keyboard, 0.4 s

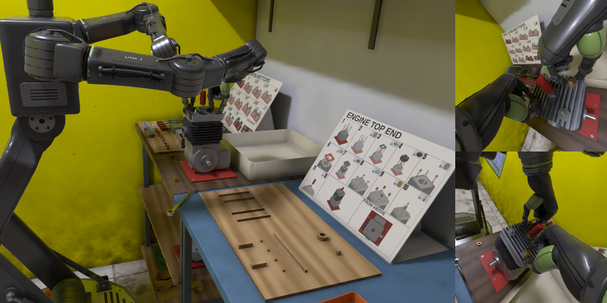R -22 319 1265, -9 100 1, -77 -7 63, 8, tips 15 30 124, 15 64 126, 6 44 74, -10 40 66, -22 39 60. L -116 321 1305, 7 100 4, -39 7 -92, 7, tips 15 -30 124, 15 -63 125, 6 -43 73, -10 -40 66, -22 -39 59. Base. Camera 559, 2 35 94, 100 -4 0

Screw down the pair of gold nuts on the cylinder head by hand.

R> d1 f1 q2 x2 thumb 0 3 0 index 0 -3 0 L> d1 f1 w1 q1 x1 thumb 0 -2 0 index 0 2 0
